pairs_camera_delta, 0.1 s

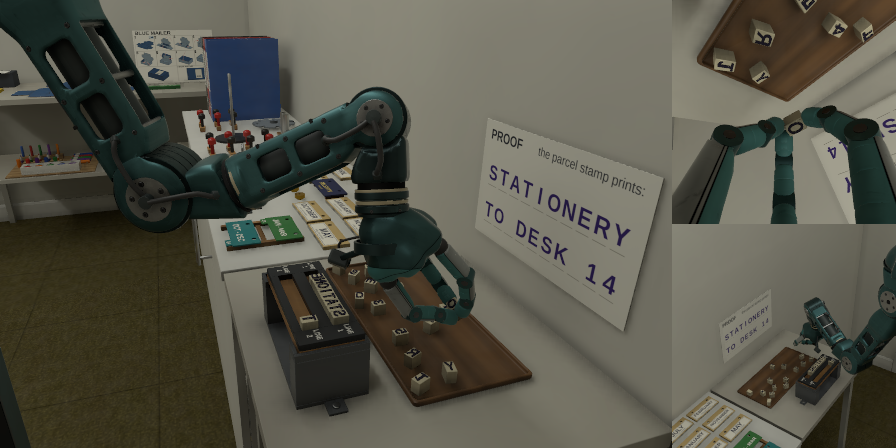R 141 102 621, 61 71 36, 66 -70 28, 14, tips 0 -9 152, 25 14 154, -8 5 152. Base. Camera 1173, 0 -92 -39

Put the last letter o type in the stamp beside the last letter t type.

position x=-39 y=-20 z=-9 rotation rx=-13.6 ry=-22.3 rz=-6.4 grip=-14 thumb thumb_x=+0 thumb_y=+2 thumb_z=-1 index index_x=-6 index_y=-4 index_z=-2 middle middle_x=+2 middle_y=-1 middle_z=-1 | base forward=+0 left=+0 turn_left=+0.0
